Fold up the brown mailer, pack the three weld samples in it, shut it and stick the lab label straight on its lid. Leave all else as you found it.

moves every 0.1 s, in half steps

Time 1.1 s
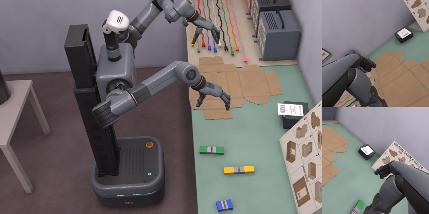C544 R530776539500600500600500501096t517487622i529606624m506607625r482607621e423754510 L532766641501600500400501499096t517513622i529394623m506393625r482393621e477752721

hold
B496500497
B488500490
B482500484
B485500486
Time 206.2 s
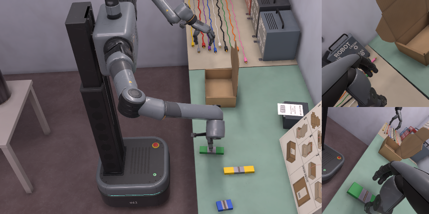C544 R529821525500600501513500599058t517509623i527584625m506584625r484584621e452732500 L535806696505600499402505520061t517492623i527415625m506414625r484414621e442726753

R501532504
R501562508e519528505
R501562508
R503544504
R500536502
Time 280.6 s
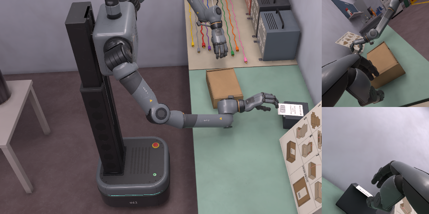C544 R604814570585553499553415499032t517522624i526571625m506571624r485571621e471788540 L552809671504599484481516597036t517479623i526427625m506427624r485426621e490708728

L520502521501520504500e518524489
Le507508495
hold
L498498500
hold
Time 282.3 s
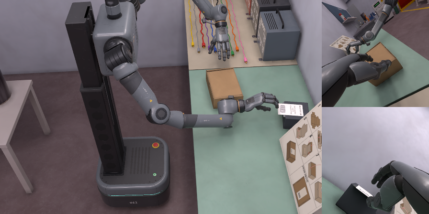C544 R605814570585553499553415499032t517522624i526571625m506571624r485571621e471788540 L555810675501599485493515599044t573437603i531374612m506377623r482392620e492711727

Lt484472480i501490490m500484488
Lt490490494m500491491r499492492
Rt500501500r500499500 Lt496497498i500497497r500497497
R506504501t500503500i500499500 L500500500
R518510501t500505499i500498500m500499500 Lr500499500
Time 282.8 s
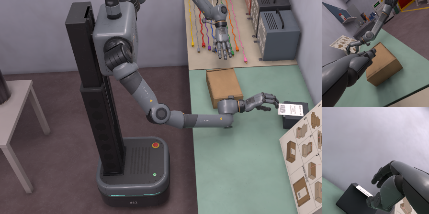C544 R605814570585553499553415499032t517522624i526571625m506571624r485571621e472788540 L555810675501599485493515599028t559398574i533357596m506348602r478356597e492711727

R526516500t499500500i500499500
R528516499
R526516500t500498500 Lr500500499
R526516500t500499500 Lr500501500
R518512501
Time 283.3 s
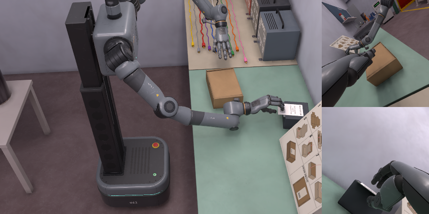C544 R612818570585553499553415499030t517524623i526570625m506571624r485570621e481783545 L555810675501599485493515599028t558397574i533357597m506348602r478356597e492711727

R508504501
hold
hold
Rt500504500i500496500m500495500r500495500
R500500500
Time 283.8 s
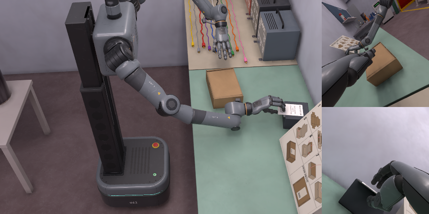C544 R613819570585553499553415499027t517525623i525568625m506568624r486568621e482782546 L555810675501599485493515599028t558397574i533357597m506348602r478356597e492711727

Rt500504500i500495500m500495500r500495500
Rt500504500i500495500m500495500r500495500
Ri500495500m500495500r500495500
Rt500503500i500495500m500495500r500495500
Rt500504500i500495500m500495500r500495500
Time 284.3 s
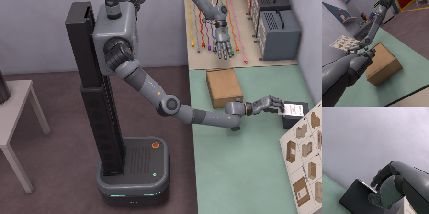C544 R613819570585553499553415499014t517530623i525561625m506561625r486561621e482782546 L555810675501599485493515599028t558397574i533357597m506348602r478356597e492711727

Rt500504500i500495500m500495500r500495500
Rt500504500i500495500m500495500r500495500
Rt500504500i500495500m500495500r500495500
Rt500504500i499495500m500495500r500495500
Rt500504500i500499500m500499500
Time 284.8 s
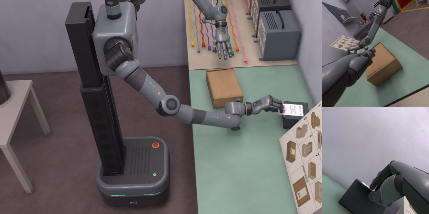C544 R613819570585553499553415499003t517535624i524555625m506555625r487553621e482782546 L555810675501599485493515599028t558397574i533357597m506348602r478356597e492711727

Rt500505500m500500499
Rt500503500i500499499m500498499r500498500
Rt500504499i499494499m500496499r500495500
Rr500498499
Rr500498499
Rt501506498i500497499m500498499r500498499
Rr500499500
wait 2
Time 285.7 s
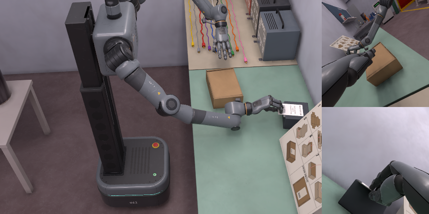C544 R613819570585553499553415499001t517535624i524553625m506554625r487550621e482782546 L555810675501599485493515599028t558397574i533357597m506348602r478356597e492711727

hold
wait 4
R500494500
R500480500
R498468500
R494462499
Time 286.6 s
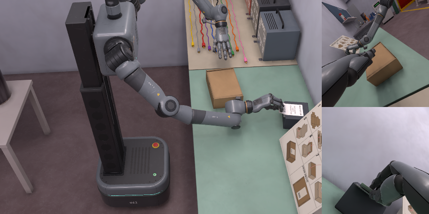C544 R614815570585553499553415499000t517538623i524553625m506553624r487550621e481783544 L555810675501599485493515599028t558397574i533357597m506348602r478356597e492711727

R486452500
R480442501t500502500r500499500
R476440502
R476438500m500499499
R482454501i500498499r500499500e470522503
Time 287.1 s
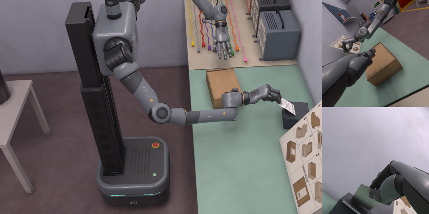C544 R608801570584554499554416499000t517538624i524552625m506553624r487549621e472788541 L555810675501599485493515599028t558397574i533357597m506348602r478356597e492711727

R492478501e487510504
R498496500500500498500e498502500
Re500500498
hold
hold
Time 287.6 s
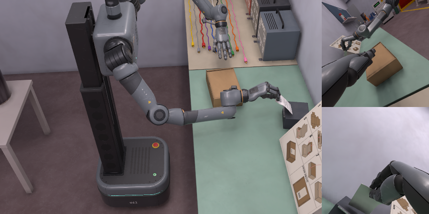C544 R607798570585553499553415499000t517538624i524552625m506553624r487548621e470790541 L555810675501599485493515599028t558397574i533357597m506348602r478356597e492712727

R472498505
R431498512
R403498514
R395496516
R397496517
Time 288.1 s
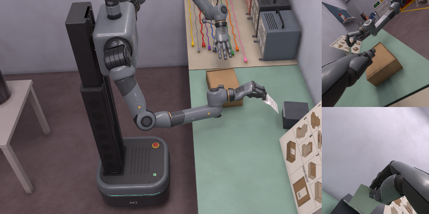C544 R589798573585553499553415499000t517538624i524552625m506553624r487548621e453798542 L555810675501599485493515599028t558397574i533357597m506348602r478356597e492712727

R400498521
R408500532501498496500
R419502546501494492500
R429504561502490488500
R440504575504486485500
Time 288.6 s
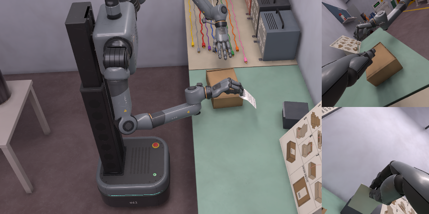C544 R567798581587550501550413501000t517538624i524552625m506553624r487548621e433801541 L555810675501599485493515599028t558397574i533357597m506348602r478356597e492712727

R446506586503484483500
R450506590503484481500
R450506591503482481500
R450506591501482484500
R455510585501484484500
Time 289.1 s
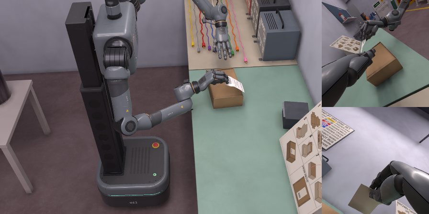C544 R553799605592535515535406505000t517538624i524552625m506553624r487548621e435799537 L555810675501599485493515599028t558397574i533357597m506348602r478356597e492712727

R462514575501486484500
R476526553502490489500e516504513
R494540525e510504512
R501544506499498506500
R498538500496498515500
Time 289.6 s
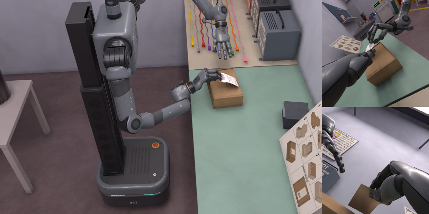C544 R547807619593528523527404506000t517538624i524552625m506553624r487548621e438800540 L555810675501599485493515599028t558397574i533357597m506348602r478356597e492711727

R494534499495498519500
R492528499495500517500
R492528499495500517500
R494526499497500517500
R496518499498500511500
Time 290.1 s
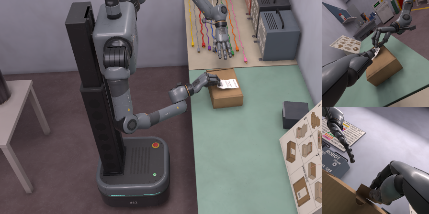C544 R545815619588542522541409510000t517538624i524552625m506553624r487548621e434801541 L555810675501599485493515599028t558397574i533357597m506348602r478356597e492711727

R498508500499500504500
hold
R500500500
hold
R498500500500502500500
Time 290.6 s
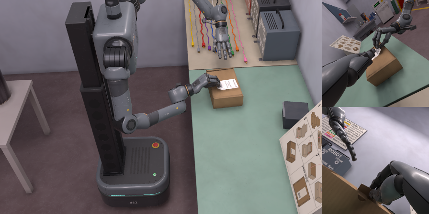C544 R545817619586545522544411511000t517538624i524552625m506553624r487548621e433801541 L555810675501599485493515599028t558397574i533357597m506348602r478356597e492711727

R496500501500504500500
R496498503500504500500
R496498503500504500500
R496500501
R498500500500502500500
